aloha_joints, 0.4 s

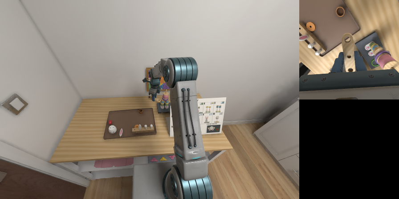R joints -4 38 4 89 -3 54 -53, 619 67 972, -1 0 -100, 88 -48 -1, 25. Torso joints 546. Base. Camera 6 144 1562, 71 -5 -70, -7 -100 0
[-0.073, 0.658, 0.065, 1.556, -0.045, 0.938, -0.919, 0.23, 0.546, 0.000, 0.000, 0.000]

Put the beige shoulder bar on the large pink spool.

[0.079, 0.670, 0.120, 1.383, -0.083, 1.103, -1.324, 0.00, 0.547, 0.000, 0.000, 0.000]
